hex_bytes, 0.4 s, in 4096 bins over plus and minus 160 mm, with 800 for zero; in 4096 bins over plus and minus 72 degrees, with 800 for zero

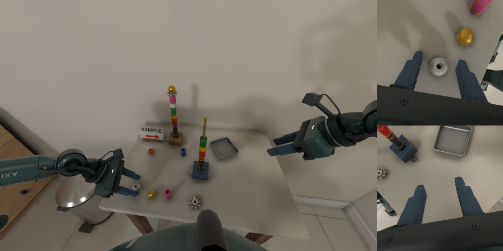R 256 314 275, -44 81 40, 67 0 74, 43. L -189 484 244, 59 80 10, 15 1 -99, 50. Base. Camera 511, 0 65 76, 100 0 0

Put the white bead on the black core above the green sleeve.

8008008008008008009B77D280285D800800800E9C800800800
